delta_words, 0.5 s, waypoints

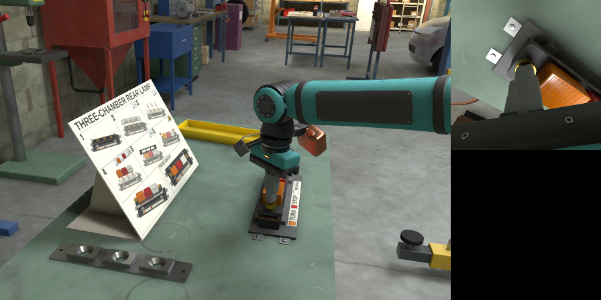R 117 456 812, 0 100 0, -60 0 80, 0. Camera 546, 1 39 92, 100 -3 0

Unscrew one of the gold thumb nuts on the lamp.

R down 11 near 1 cw 38 open 1
